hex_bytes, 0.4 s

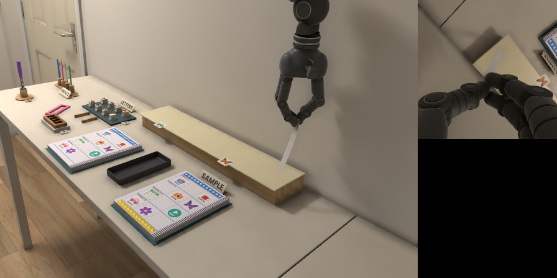R 242 357 876, 5 100 5, -100 5 3, 0, tips 0 -8 176, 15 6 178, -15 6 177. Camera 530, 2 44 90, 100 -5 0

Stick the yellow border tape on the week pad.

84B96B7F58048058AEFFF800800800800800800800800800
